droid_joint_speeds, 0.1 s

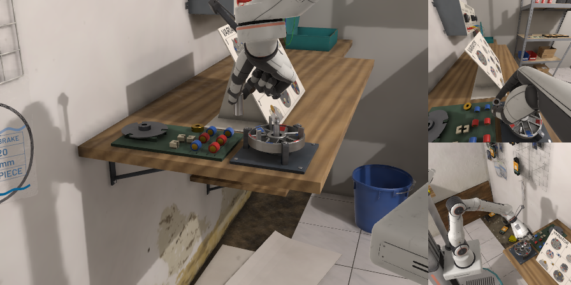R joints -22 6 124 -82 66 146, 610 15 137, 56 -2 -83, 1 -100 3, 7, tips 21 45 177, 22 84 178, 9 62 92, -14 58 81, -31 59 73. Torso joints 491. Base. Camera -137 880 473, 65 -67 -37, -72 -69 -1

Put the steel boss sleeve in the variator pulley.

[-0.13, -0.70, 0.57, 0.07, 0.28, -0.11, 1.00, 0.000, 0.000, 0.000, 0.000, 0.000, 0.000, 0.000, 0.000, 0.000, 0.000, 0.000, 0.000, 0.000, 0.000, 0.000, 0.000, 0.000, 0.000, 0.00]
